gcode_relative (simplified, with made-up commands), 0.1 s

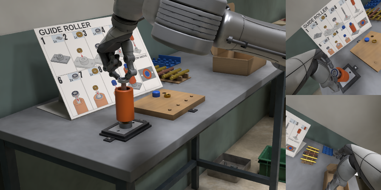R 610 -159 325, 0 0 -100, 98 -18 0, 104, tips 9 -10 133, 25 112 135, 7 113 135, -11 113 131. L 537 411 152, -20 0 -98, -98 -2 20, 16, tips 16 -29 122, 18 -74 123, 7 -49 68, -11 -46 60. Camera -243 1112 446, 67 -67 -31, -71 -70 -4

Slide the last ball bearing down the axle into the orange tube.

T2 G91 G1 X-0.4 Y-0.8 Z2.7 A0.3 B-1.5 C0.0 S25.6
T2 M100 (thumb) -0.1 3.6 0.1
T2 M100 (index) 0.0 -2.7 1.0
T2 M100 (middle) 0.1 0.2 4.2
T2 M100 (ring) 0.0 1.6 4.7
